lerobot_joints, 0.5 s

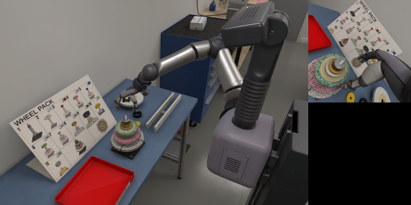R joints 137 42 45 108 -79 -36 42, 525 -69 200, -3 13 -99, 94 34 2, 71, tips 13 -2 105, 20 81 106, 5 81 106, -9 34 55. Torso joints 727. Base. Camera 49 566 806, 38 -71 -59, -88 -47 0
{"j1.pos": 136.9, "j2.pos": 41.8, "j3.pos": 44.8, "j4.pos": 108.4, "j5.pos": -79.3, "j6.pos": -36.4, "j7.pos": 42.4, "grip.pos": 88, "thumb_x.pos": 12.7, "thumb_y.pos": -2.4, "thumb_z.pos": 104.9, "index_x.pos": 19.9, "index_y.pos": 81.1, "index_z.pos": 105.6, "middle_x.pos": 5.0, "middle_y.pos": 80.8, "middle_z.pos": 105.6, "ring_x.pos": -8.8, "ring_y.pos": 34.3, "ring_z.pos": 54.8, "t1.pos": 726.6, "forward.pos": 0.0, "left.pos": 0.0, "turn_left.pos": 0.0}

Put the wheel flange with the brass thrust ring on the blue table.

{"j1.pos": 137.1, "j2.pos": 32.4, "j3.pos": 39.5, "j4.pos": 113.3, "j5.pos": -93.7, "j6.pos": -30.2, "j7.pos": 70.6, "grip.pos": 89, "thumb_x.pos": 12.3, "thumb_y.pos": -3.3, "thumb_z.pos": 105.0, "index_x.pos": 19.9, "index_y.pos": 81.3, "index_z.pos": 105.5, "middle_x.pos": 5.0, "middle_y.pos": 81.0, "middle_z.pos": 105.6, "ring_x.pos": -8.8, "ring_y.pos": 34.2, "ring_z.pos": 54.9, "t1.pos": 725.6, "forward.pos": 0.1, "left.pos": 0.0, "turn_left.pos": 0.0}
